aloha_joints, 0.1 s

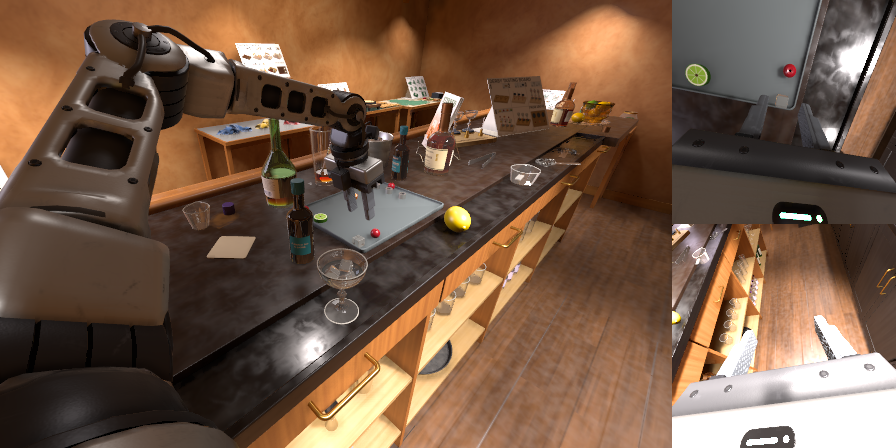R joints 112 64 -91 120 63 -64 -124, 530 -232 247, 84 12 -53, 14 -99 0, 76. L joints -41 125 26 80 -62 61 7, 516 449 95, 26 0 -97, 0 -100 0, 40. Torso joints 485. Base. Head 48 30. Camera 101 67 383, 58 64 -50, 74 -67 0
[-0.721, 2.180, 0.446, 1.396, -1.080, 1.058, 0.116, 0.37, 1.962, 1.122, -1.592, 2.086, 1.091, -1.118, -2.172, 0.69, 0.485, 0.000, 0.000, 0.000, 0.836, 0.523]

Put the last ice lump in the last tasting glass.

[-0.721, 2.157, 0.425, 1.440, -1.107, 1.020, 0.120, 0.37, 1.961, 1.122, -1.592, 2.087, 1.091, -1.118, -2.172, 0.69, 0.485, 0.000, 0.000, 0.000, 0.834, 0.523]
